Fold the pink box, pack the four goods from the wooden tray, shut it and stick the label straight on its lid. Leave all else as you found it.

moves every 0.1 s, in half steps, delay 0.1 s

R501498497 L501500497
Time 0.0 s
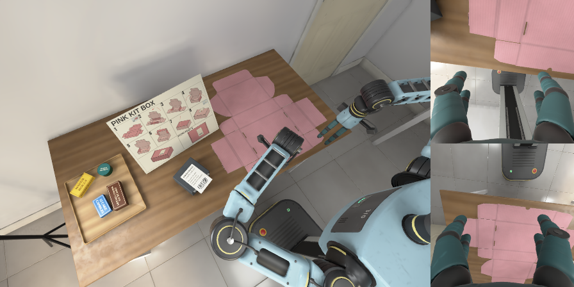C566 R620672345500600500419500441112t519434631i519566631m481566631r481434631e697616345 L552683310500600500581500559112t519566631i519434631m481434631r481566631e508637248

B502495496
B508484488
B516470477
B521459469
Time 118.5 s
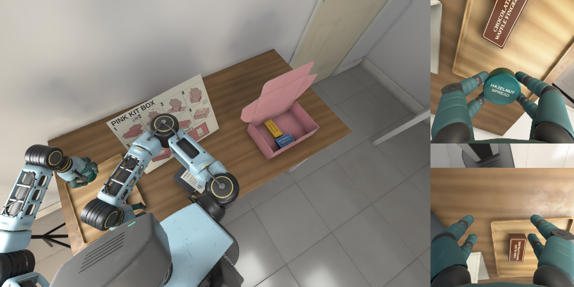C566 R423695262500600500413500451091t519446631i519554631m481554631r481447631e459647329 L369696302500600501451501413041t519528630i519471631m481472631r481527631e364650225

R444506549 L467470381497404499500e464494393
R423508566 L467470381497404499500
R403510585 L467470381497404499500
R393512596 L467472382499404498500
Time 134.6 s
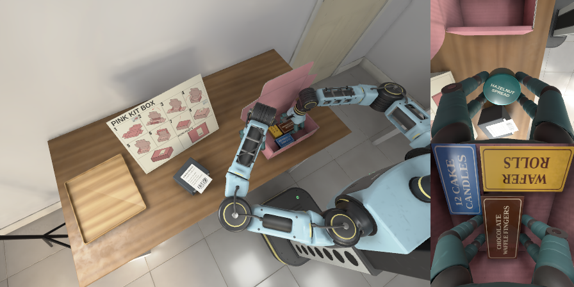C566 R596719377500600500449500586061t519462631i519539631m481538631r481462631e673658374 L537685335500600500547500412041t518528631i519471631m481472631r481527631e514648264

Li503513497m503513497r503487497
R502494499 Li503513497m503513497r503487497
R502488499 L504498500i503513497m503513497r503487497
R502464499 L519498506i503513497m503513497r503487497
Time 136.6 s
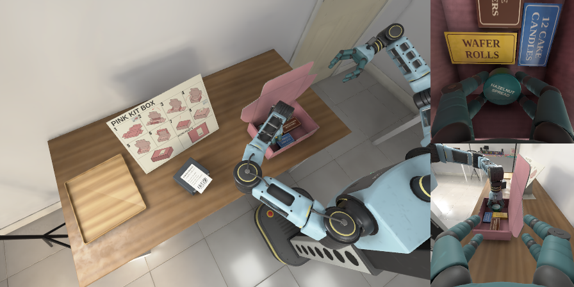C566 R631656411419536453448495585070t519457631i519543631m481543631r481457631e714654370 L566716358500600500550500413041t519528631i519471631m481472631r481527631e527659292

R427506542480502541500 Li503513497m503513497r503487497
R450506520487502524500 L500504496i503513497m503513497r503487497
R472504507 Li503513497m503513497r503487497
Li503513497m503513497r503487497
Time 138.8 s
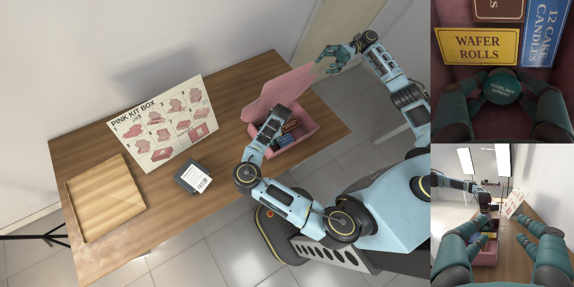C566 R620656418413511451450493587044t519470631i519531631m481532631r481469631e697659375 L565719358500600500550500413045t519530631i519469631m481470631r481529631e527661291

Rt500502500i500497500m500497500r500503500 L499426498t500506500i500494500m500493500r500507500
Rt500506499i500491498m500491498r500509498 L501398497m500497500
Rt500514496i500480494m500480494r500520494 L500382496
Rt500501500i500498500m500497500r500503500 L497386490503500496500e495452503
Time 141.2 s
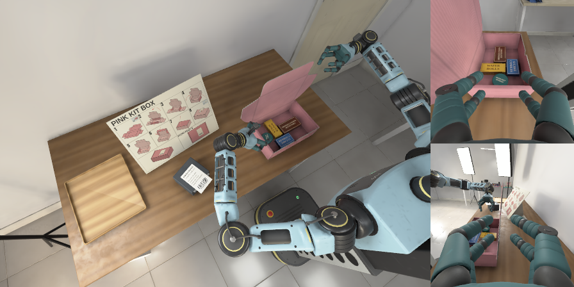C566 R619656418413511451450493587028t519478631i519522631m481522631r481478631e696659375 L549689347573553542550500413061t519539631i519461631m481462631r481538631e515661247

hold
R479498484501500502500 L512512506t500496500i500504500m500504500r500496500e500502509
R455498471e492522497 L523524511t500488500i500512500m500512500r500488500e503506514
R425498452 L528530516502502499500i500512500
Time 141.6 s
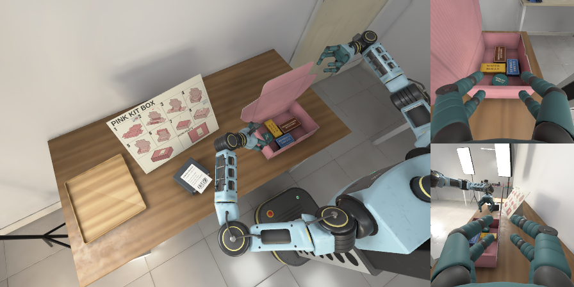C566 R618656417413511451450493586028t519478631i519522631m481522631r481478631e696659375 L550690347573553542550500413058t519537631i519463631m481463631r481537631e515661247

R408498443 L527530514t500494499i500511499m500511499r500489499
R405498442 L520526510t500496500i500503500m500503500r500497500
R414498446 L517522507500500500500t500492498i500511498m500511498r500490498
R429498454 L513520505t500484496i500521494m500521494r500479494
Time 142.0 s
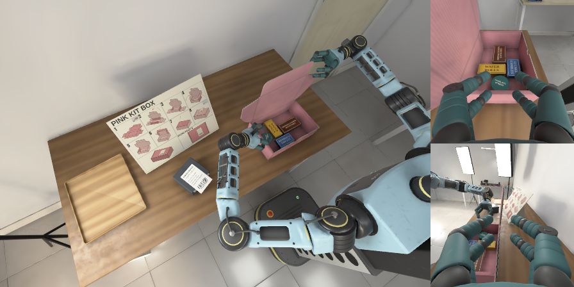C566 R603656409413511451450493586028t519478631i519522631m481522631r481478631e694664374 L554695350574553542549500413037t519527631i519473631m481474631r481526630e515663250

R444498463504502505500 L512518506t500497499i500505499m500505499r500495499
R465494475520502515500 Lt500505502i500494502m500493502r500507502
R483492484542500526500 L507506501
R499492489556500533500e509510496 Li500491502m500488503r500512503
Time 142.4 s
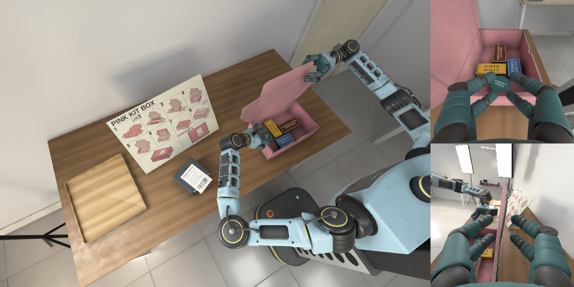C566 R594655403413510452451485586028t519478631i519522631m481522631r481478631e691666373 L556697351574553542549500413026t519522630i519480630m481483629r481517629e516665251

R505494491559500534500 Lt500502500m500490502r500511502
R508500489559500534500 Lm500491502r500511502
R508504485559500534500 Lm500492501r500511502
R509506482565500537500 Lm500493501r500510502
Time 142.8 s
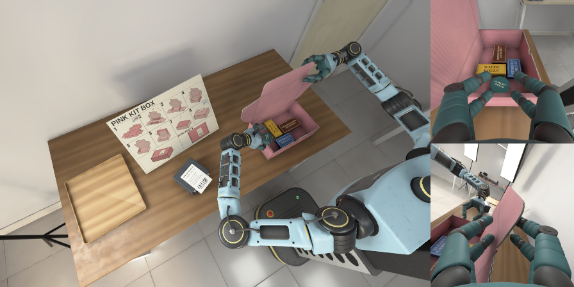C566 R595654402411508455457449575028t519478631i519522631m481522631r481478631e693669372 L556697351574553542549501413035t519526631i519474631m481475631r481524630e516665251

R510508480572500543500 Lm500493501r500509502
R512510479583500547500e522536481 Lr500510502
R513514476590502552500i500496499r500502500e521540479
R511518477596502556500i500494499r500503500 Lr500510502
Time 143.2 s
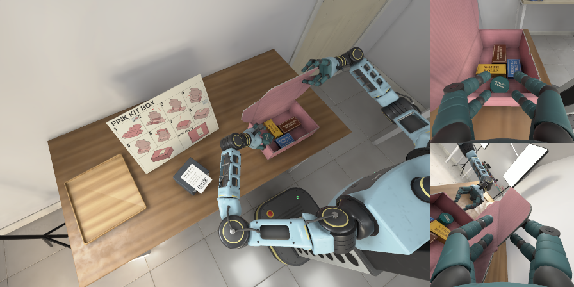C566 R596655399409505458474415547033t519478631i519527632m481522631r481476631e697674370 L556697351574553542549500413035t519526631i519474631m481472631r481525630e516665251

R510522480599500558500i500493499 Lm500497501r500509502
R509524482601500558500i500492498r500503500 Lm500498501
R506524486599500557500i500490498
R506524490592500553500i500489498e487536477 Lm500499500r500509502
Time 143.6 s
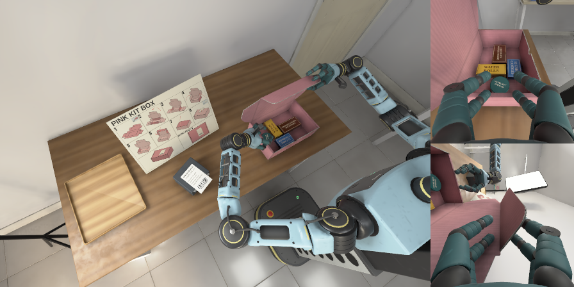C566 R598658396408498460504400495033t519478631i519527632m481522631r481478631e699682365 L556697351574553542549500413035t519526631i519474631m481471632r481526631e516665251

R504522494583500548500i500489498
R503516496567500537500i500490498r500502500 Lm500502499r500508502
R504512498548500526500i500491498 Lm500503499
R514506502i500492498r500500501 Lr500507501
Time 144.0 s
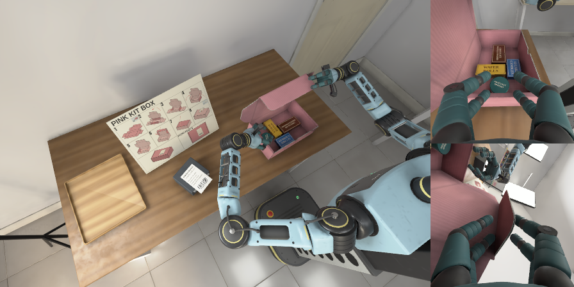C566 R599662394409493459527416454028t519478631i519522631m481522631r481480631e697687362 L556697351574553542549500413035t519526631i519474631m481471631r481528632e516665251

R527502509509500505500 Lm500502500r500506501
R546498518490498494500r500498500
R560496522476498487500r500498500 Lm500501500
R549494518476498487500i500495498 Lr500505501
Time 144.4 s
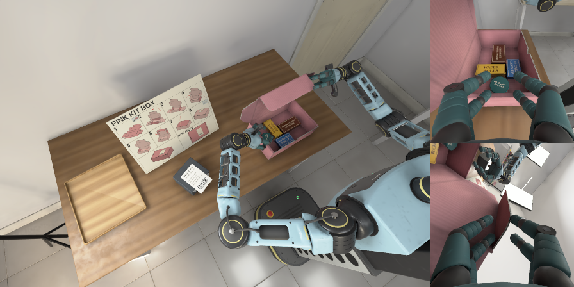C566 R603662396409493458529418450026t519478631i519520631m481522631r481479632e698688361 L556697351574552542549500413035t519526631i519474631m481473631r481527632e516665251

R529496510i500497499
Ri500504501
Ri500506501
Lr500504501
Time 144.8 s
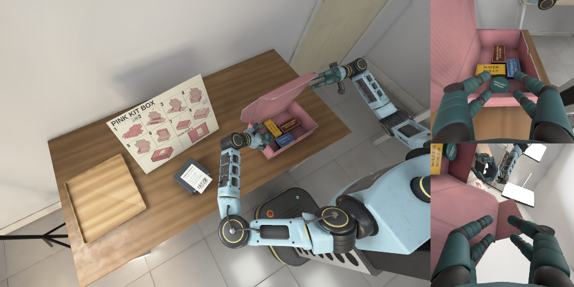C566 R608661398409494458525413458023t519478631i519517630m481522631r481478631e701687361 L556697351574553542549500413035t519526631i519474631m481473631r481527632e516665251

hold
hold
Lr500503501
R501500502
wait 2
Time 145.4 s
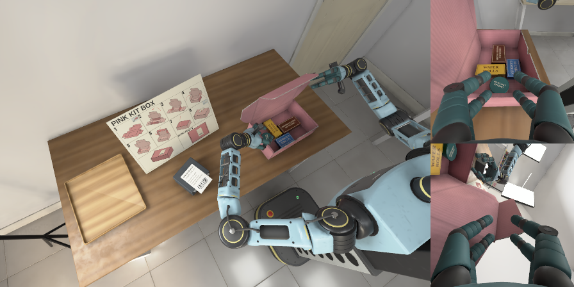C566 R608661398409494458525413458028t519478631i519522631m481522631r481478631e701687361 L556697351574553542549500413035t519526631i519474631m481473631r481527632e516665251

Lr500503500
R501500497
Lr500502500
hold
R512496510483508488500t500505500i500496500m500496500r500506499 L492496493501498502500t500496500i500505500m500505500r500496500
R531488527454518469500e550474502 L477476485501496502500
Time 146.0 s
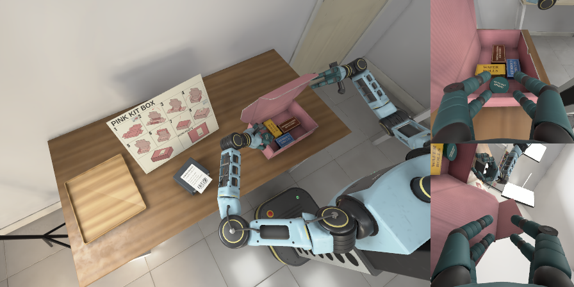C566 R608661398409494459525413458028t519478631i519522631m481522631r481478631e701687361 L556697351574553542549500413035t519526631i519474631m481474631r481527631e516665251

R549482545426528453500e575454504 L455456471t500496500r500496500
R561476553409536444500t500505500i500496500m500496500r500505500 L431442454501496502500t500496500i500505500m500505500r500495500
R563478556400538440500t500505500i500496500m500496500r500504500 L410440448499498503500t500496500i500505500m500505500r500495500
R561484557396540437500m500496500r500504500 L392440452t500496500m500505500
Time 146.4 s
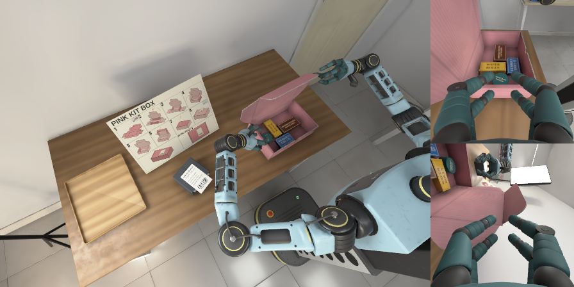C566 R616659406404505474497400495017t519484631i519517631m481517631r481485631e711681362 L548690346573553544551500414024t519521631i519480631m481479631r481522631e515661246

R549496556397536434500t500505500i500496500m500496500r500504500 L387442482497500504500t500496500i500504500m500505500r500495500
R536514551399530429500t500505500i500496500m500496500r500504500 L390444525497500504500t500496500i500504500m500505500r500496500
R524536544401524424500m500496500r500504500 L403448561497500504500t500496500i500504500m500505500r500496500
R513554540403518420500t500505500i500496500m500496500r500504500 L419454575497500504500t500496500i500504500m500505500r500496500
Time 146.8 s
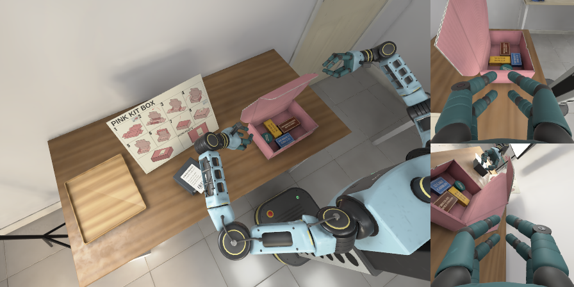C566 R623660415406529482466422552007t519490631i519513631m481513631r481489631e718669365 L530681345571555543552500414015t519516631i519484631m481485631r481517631e514658246

R503564534403514420500t500505500i500496500m500496500r500504500 L439462572t500496500i500504500m500505500r500496500
R493566528406512421500m500496500r500504500 L463470560t500496500i500504500m500505500r500496500
R484554512423508433500i500496500m500496500r500504500 L487480546499500503500t500496500i500504500m500505500r500496500
R473534495452506456500i500496500m500496500 L508488534t500496500i500504500m500505500r500496500
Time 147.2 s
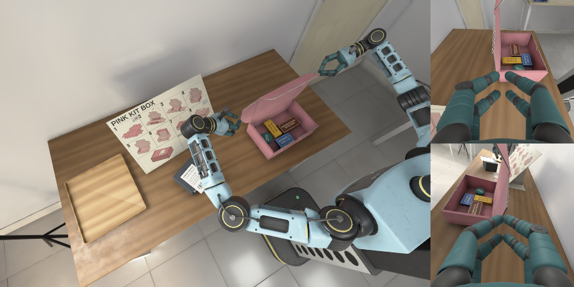C566 R624671421423553465449480583000t519495631i519510631m481509631r481493631e704660373 L520675356571556542551500414006t519511631i519489631m481490631r481513631e515659264

R471516481i500496500m500496500 L521494525t500496500i500504500m500505500r500496500e505494520
R473506477i500499499m500499499e488496503 L528496516t500496500i500504500r500496500
R484502477t500505498i500495497m500495497r500506497 L529496506t500496500i500499500r500496500
R493500477 L527498496r500495500
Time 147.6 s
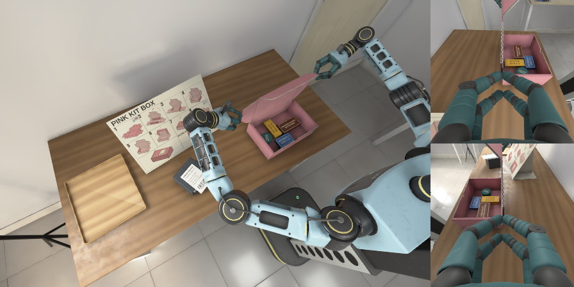C566 R619674419430558458449500586000t519495631i519508631m481508631r481494631e694657375 L523675360571557542551500414000t519507631i519492631m481495631r481509631e516658269

R501500470i500495498m500495498 L527498487t500497499i500506498m500506498r500495498
R505500464r500505498 L528498480t500495497i500511496m500510495r500492496
R507498454t500505498i500493498m500492497r500508497 L534498474r500492496
R505498446500498500500 L544498472i500509497
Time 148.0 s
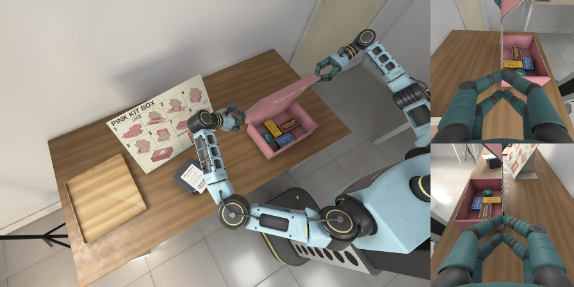C566 R620674415430558459449500586000t518497631i519506630m481507631r481495631e698658374 L526674358570557542552500414000t519505631i519493630m481496631r481508631e515658265

R499498438 L556498473t500494498
R495498434r500508496 L563498474i500507498
R487500431 L568500480m500509496
R475500430 L573500489
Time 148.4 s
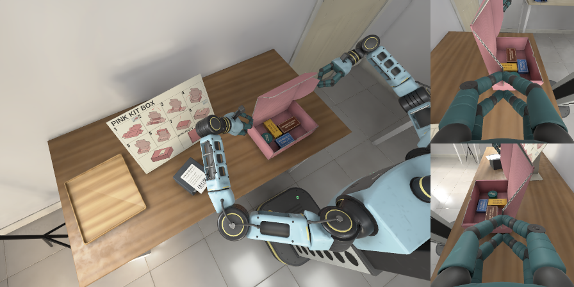C566 R620674406430558459449500586000t518497631i519505630m481507631r481495631e706661372 L534674354570557543552500414000t519505630i519495630m481496631r481508631e514658258

R464500435 L574500502
R453502445 L570500515t500496498i500507496
R450500456t500506497i500493497m500491496r500509496 L562500523t500495498i500509496m500510496r500491496
R450500460i500491496m500489495r500510495 L558500528t500494497i500510495m500511495r500489495
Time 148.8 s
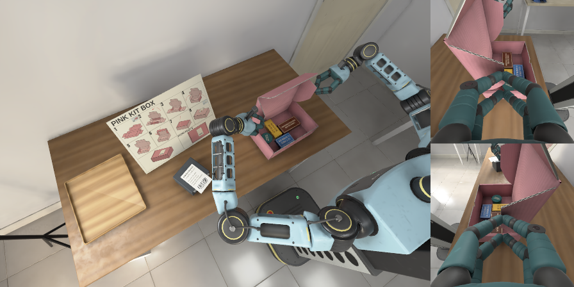C566 R614674396430558458449500586000t518496631i519506630m481507631r481495631e709663371 L546674354570557542551500414000t519505631i519494631m481496631r481508631e514659256

R452500465t500508496i500490495m500488495r500512494 L553500527t500493497i500512495m500512494r500488495
R456500468t500509496i500488495m500487494r500513494 L548498526t500492496i500513494m500514493r500487494e502498528
R465498475t500510495i500487494m500486493r500514493 L538498519t500491495i500515493m500515492r500486493e502498523
Rt500511494i500486493m500485492r500515492 Lt500490495i500516492m500516491r500484492
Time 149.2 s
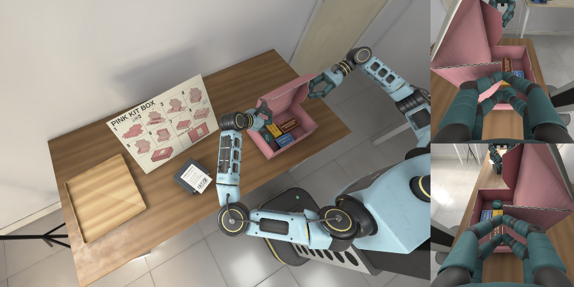C566 R606674391430558458449500586000t518496631i519507630m481507631r481495631e705664371 L554674359571557542551500414000t519505631i519494631m481496631r481507631e515660260

R505498496i500484492m500484492r500516491 L504498494t500489494i500517491m500517490r500483491
R534498506t500509495i500487494m500487494r500514493 L480498472t500495498i500508496m500509496r500492496
R557498517t500502498i500497498m500497498r500504498e536490491 L459498457t500498499i500504498m500504498r500496498
R569500529i500498498r500503498 L442500453t500499499i500503498m500503498r500497498
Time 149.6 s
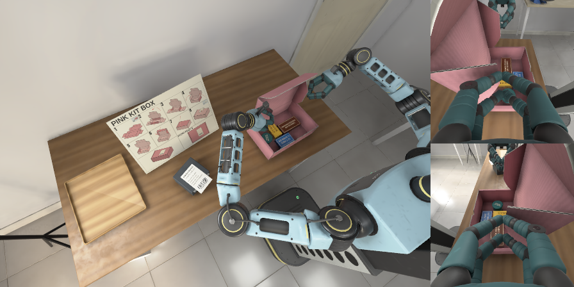C566 R607674390430558458449500586000t518496631i519507630m481506631r481495631e705664371 L554674358571557542551500414000t519505631i519494631m481496631r481508631e515659260

R567500543t500502499i500498499m500497498 L430500461
R560500555i500498499 L422502471
R551500564 L419500484
R541500567 L421502494t500498499
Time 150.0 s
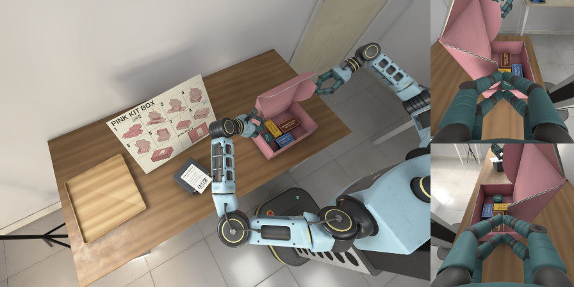C566 R618674397430558458449500586000t518495631i519508630m481507630r481495631e711663370 L542674352571557542551500414000t519506631i519494630m481496631r481508631e514658254

R529500555 L437500499
R518498533 L462498499
L484498499
R504498503
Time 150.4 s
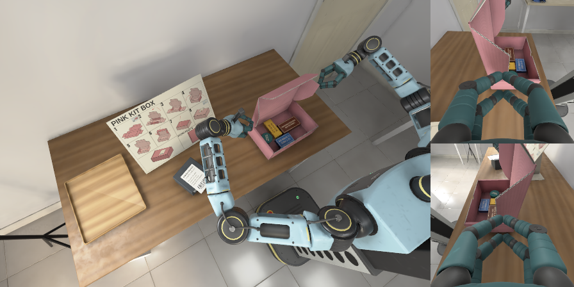C566 R622674406430558458448500586000t518495631i519508630m481507630r481495630e708661371 L533674352571557542551500414000t519506630i519493630m481496631r481508631e514658256

Rm500497499 Lr500497498
Rr500503499 Lm500503498
R500500500501500502500t500502499i500498499 L498498501t500499499i500503498
R491496513505500506500t500494500i500505500m500504500r500495500 L492494511506498504500t500506500i500495500m500495500r500504500
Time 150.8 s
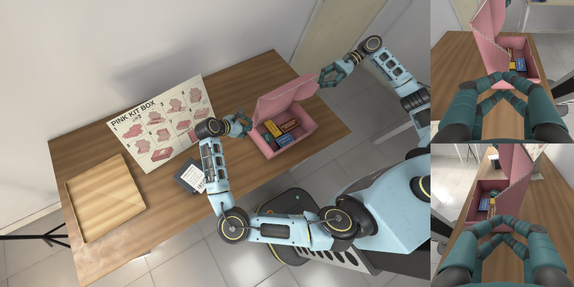C566 R622674406430558458448500586000t518495631i519508630m481508631r481495631e708661371 L532674352571557542551500414000t519507630i519494630m481496630r481509630e514658256

R481490525511498513500t500480501i500518501m500518501r500481501 L485490520514496506500t500519502i500481502m500480502r500517502
R474486533516498519500t500476501i500525501m500526501r500472501 L484488532523498507500t500526501i500473501m500471501r500525501
R468484531518498523500t500476500i500522501m500523500r500475500 L485486538528498507500t500522500i500476500m500474500
R464484526519498526500t500486499 L491484542532500507500i500485499m500484499
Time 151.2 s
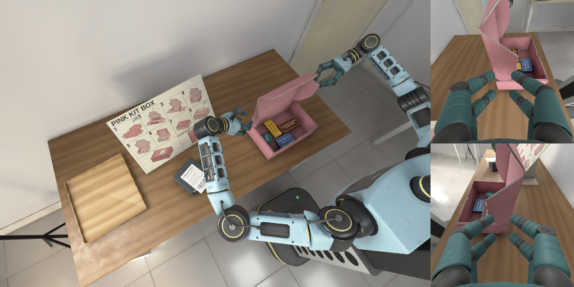C566 R619673411426555460448491585033t518476632i519525631m481524632r481476632e705661372 L530673356569555547552508415034t519526632i519476632m481477632r481525632e514658257

R460484519519498526500r500494499 L500482542532502507500
R461484510519498526500t500499500m500502500 L508484540531502505500t500501500i500498500m500498500
R461486503518498523500 L516484537529502504500
R463488493516500519500 L523486529522502505500e503504510
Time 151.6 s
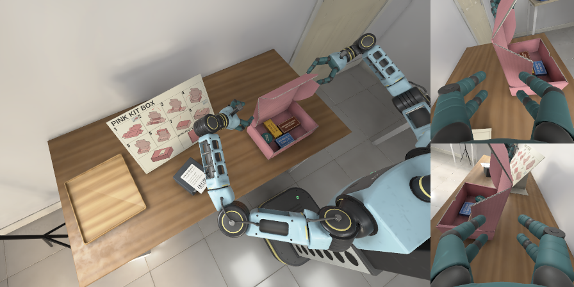C566 R612670414420548465449475582052t518466631i519534631m481534631r481466631e701663373 L530670363568548556551525417052t519534631i519466631m481466631r481534631e515660260

R468490484512500512500t500501500i500499500m500499500 L528490522516500506500t500499500i500501500m500501500r500499500
R474492475508500507500 L533492513511500504500
R478494468e504502500 L537494509
R475494467 L539496508503500501500
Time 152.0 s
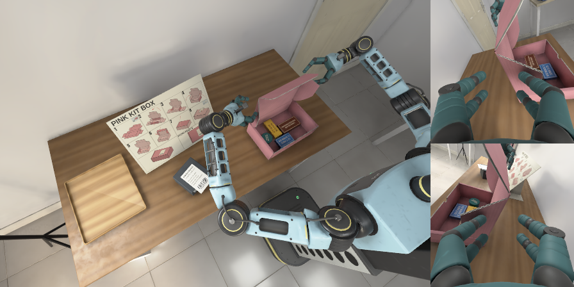C566 R607669412417545468451466580050t518467631i519533631m481534631r481466631e700665373 L534669367567545560549533420051t519533631i519466631m481466631r481533631e515661261

R472496469 L541496511
R469496473 L539496517
R468498475 L537498517
R481504474 L532504507
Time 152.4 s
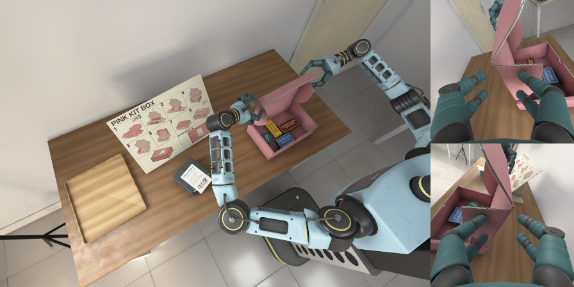C566 R602668407416544468451466580050t518467631i519533631m481533631r481466631e701665372 L540668369567545560549534420051t518533631i519466631m481467631r481533631e515662262

R496510473 L527512491
R512522465 L525522474
R522532458 L528530462
R530540452 L530540452
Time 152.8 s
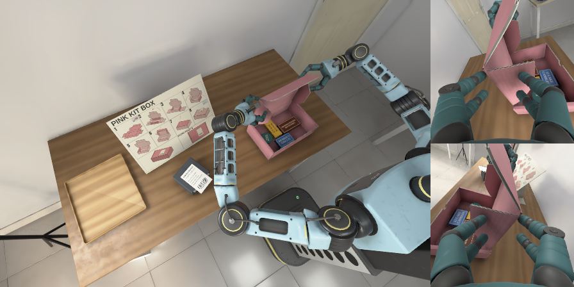C566 R601670403416544468451466580050t518467631i519533631m481533631r481466631e702666372 L545671368566544560549534420050t518533631i519466631m481467631r481533631e516662261

R532548447t501499500 L533548449
R534554446 L534554446t500499500
R532560447 L534560446
R531564449 L531564449
